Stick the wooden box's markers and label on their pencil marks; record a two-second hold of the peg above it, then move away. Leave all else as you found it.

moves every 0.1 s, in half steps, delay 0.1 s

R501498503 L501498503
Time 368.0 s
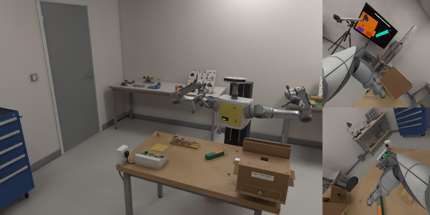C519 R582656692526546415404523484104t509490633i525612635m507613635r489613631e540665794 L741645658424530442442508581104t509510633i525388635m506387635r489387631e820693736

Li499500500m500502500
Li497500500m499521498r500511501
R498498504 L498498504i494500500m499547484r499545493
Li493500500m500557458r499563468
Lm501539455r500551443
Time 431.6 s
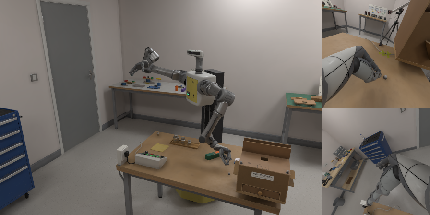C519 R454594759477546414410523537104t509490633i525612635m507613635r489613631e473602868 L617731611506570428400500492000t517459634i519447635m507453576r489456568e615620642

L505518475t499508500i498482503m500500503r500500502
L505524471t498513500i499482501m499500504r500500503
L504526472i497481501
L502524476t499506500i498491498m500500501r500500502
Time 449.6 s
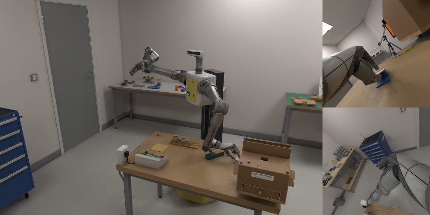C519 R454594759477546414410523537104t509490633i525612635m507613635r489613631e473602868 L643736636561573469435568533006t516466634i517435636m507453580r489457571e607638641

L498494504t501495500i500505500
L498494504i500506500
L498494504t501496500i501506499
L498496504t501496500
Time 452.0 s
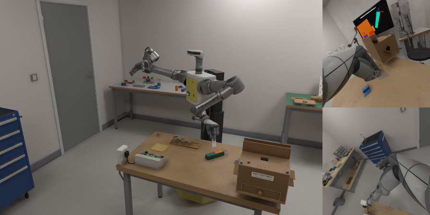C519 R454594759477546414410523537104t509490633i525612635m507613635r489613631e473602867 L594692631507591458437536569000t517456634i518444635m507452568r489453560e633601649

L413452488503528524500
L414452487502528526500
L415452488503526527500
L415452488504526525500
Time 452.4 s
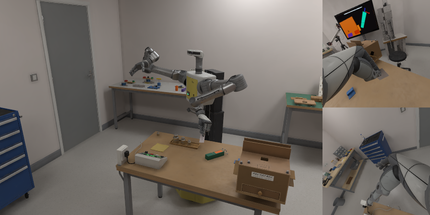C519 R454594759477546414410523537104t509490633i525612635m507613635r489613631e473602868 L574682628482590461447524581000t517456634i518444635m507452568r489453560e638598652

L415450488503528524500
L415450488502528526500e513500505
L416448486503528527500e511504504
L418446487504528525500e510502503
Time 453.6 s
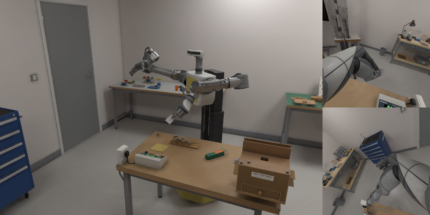C519 R454594759477546414410523537104t509490633i525612635m507613635r489613631e473602868 L523645621427568496495501600000t517456634i518444635m507452568r489453560e644596655

L498474499501506507500
hold
hold
hold
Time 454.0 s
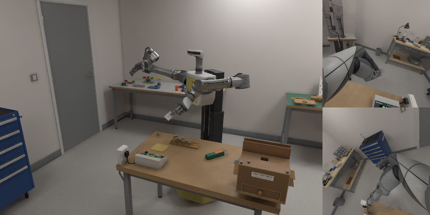C519 R454594759477546414410523537104t509490633i525612635m507613635r489613631e473602868 L522640620424565499499501600000t517456634i518444635m507452568r489453560e646596656

hold
hold
B499503503
B498511512
B496522524
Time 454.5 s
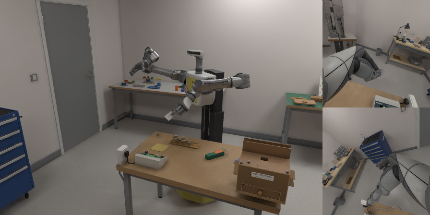C519 R454594757477546414410523536104t509490633i525612635m507613635r489613631e473602867 L524640619424565498498501600000t517456634i518444635m507452568r489453560e647596656

B493532536
B490542546
B488550555
B486555562
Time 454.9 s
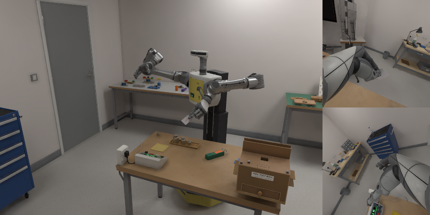C519 R469594726488546412406523525104t509490633i525612635m507613635r489613631e474602841 L555640597425565489486501599000t517456634i518444635m507452568r489453560e670596649

B485557566
B485558566
B485557564
B487553560
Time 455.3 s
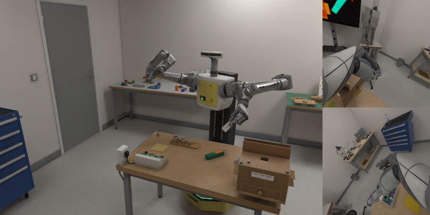C519 R503594679506546411403523506104t509490633i525612635m507613635r489613631e484602794 L613641570428564474467500594000t517456634i518444635m507452568r489453560e713596644

L496494507 B489548554
L494494506500500500500 B491540545
B493530534
B496518521
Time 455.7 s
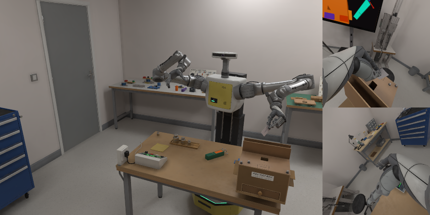C519 R535594648519546413403523491104t509490633i525612635m507613635r489613631e499602757 L660641557432564464453500588000t517456634i518444635m507452568r489453560e750596646

B498508509
hold
hold
hold
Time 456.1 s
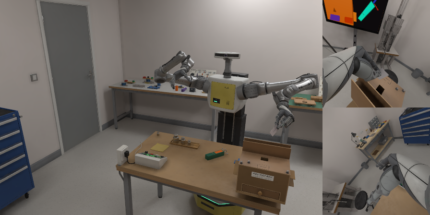C519 R539594644521546414403523488104t509490633i525612635m507613635r489613631e503603749 L667640557434564462451500587000t517456634i518444635m507452568r489453560e758596647

hold
hold
hold
hold
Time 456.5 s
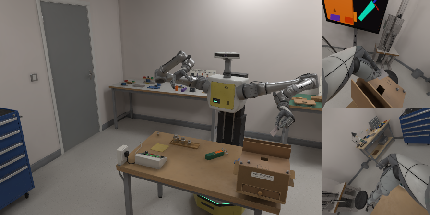C519 R541594643521546414403523488104t509490633i525612635m507613635r489613631e504602748 L668641556434564462450500587000t517456634i518444635m507452568r489453560e758596648

L497496505
hold
L500498500501498498500
L492500489504494493500
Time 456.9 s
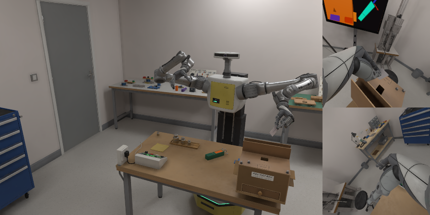C519 R540594644521546414403523488104t509490633i525612635m507613635r489613631e503602748 L667640556434565462450500587000t517456634i518444635m507452568r489453560e758596648

L478500479509488484500
L469506469513482477500
L466514466514478475500
L466518466514476474500
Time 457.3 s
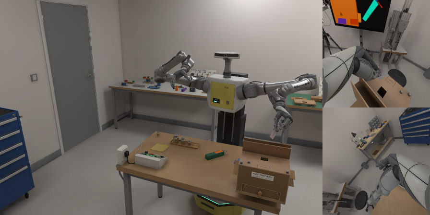C519 R540594644521546414403523488104t509490633i525612635m507613635r489613631e503602748 L663642550447575461442500581000t517456634i518444635m507452568r489453560e751595638

L468520466515476472500
L470524467515476472500
L469526469513476473500
L469528469513476473500
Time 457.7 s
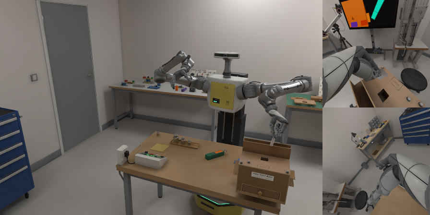C519 R540594644521546414403523488104t509490633i525612635m507613635r489613631e503602748 L657649542470588464429504570000t517456634i518444635m507452568r489453560e733595622

L470528467515478472500e389504445
L472530468515478472500
L471530470514476471500
L472532468514476471500
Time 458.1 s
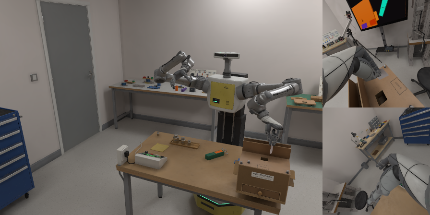C519 R540594644521546414403523488104t509490633i525612635m507613635r489613631e503602748 L652656535494596472419512558000t517456634i518444635m507452568r489453560e710596611

L472530468513478473500
L474528472511480476500
L479524477510482478500
L483516481507486483500
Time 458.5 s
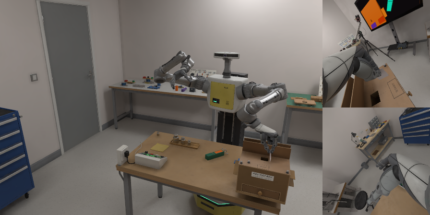C519 R540594644521546414403523488104t509490633i525612635m507613635r489613631e503602748 L647663528516597483414522546000t517456634i518444635m507452568r489453560e685602605

L488510489504490489500
L495504497501496494500
L500500500499500497500
hold
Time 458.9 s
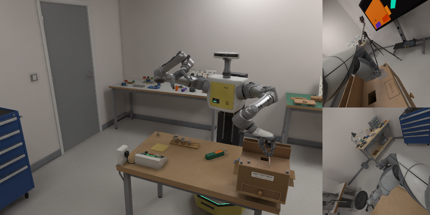C519 R540594644521546414403523488104t509490633i525612635m507613635r489613631e503602748 L645666526525596488413527542000t517456634i518444635m507452568r489453560e671607604

hold
L500514504496496507500
L497530505495494513500
L494532506499496518500
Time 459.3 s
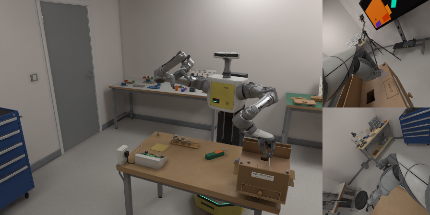C519 R540594644521546414403523488104t509490633i525612635m507613635r489613631e503602748 L645668526522597487412525540000t517456634i518444635m507452568r489453560e671608604

L489526508505498523500
L488520509511498526500
L491518509512498527500
L492516507512500527500
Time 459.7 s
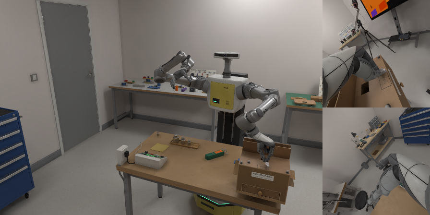C519 R540594644521546414403523488104t509490633i525612635m507613635r489613631e503602748 L642674527505600492408507539000t517456634i518444635m507452568r489453560e675611603

L494516506512500527500
L497516505512500527500
L499516506511500526500
L500514504510500524500
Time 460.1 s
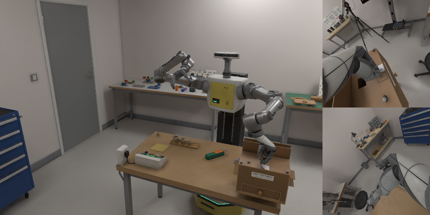C519 R540594644521546414403523488104t509490633i525612635m507613635r489613631e503602748 L639679528485599502409485538000t517456634i518444635m507452568r489453560e680613603

L503514504510502519500
L501508503505502512500
L501500503502500505500
hold
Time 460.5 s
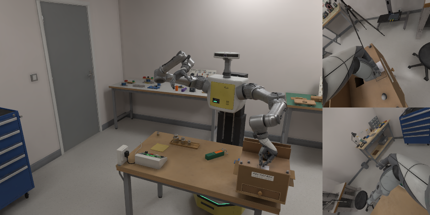C519 R540594644521546414403523488104t509490633i525612635m507613635r489613631e503602748 L639681528473596507411472538000t517456634i518444635m507452568r489453560e684616602

hold
hold
hold
hold
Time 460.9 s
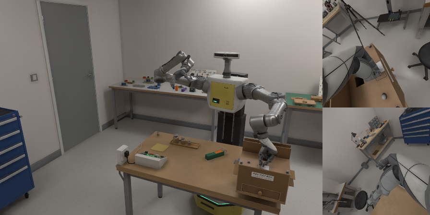C519 R540594644521546414403523488104t509490633i525612635m507613635r489613631e503602748 L639681528473596507411472537000t517456634i518444635m507452568r489453560e685616602

L502498505
hold
hold
hold
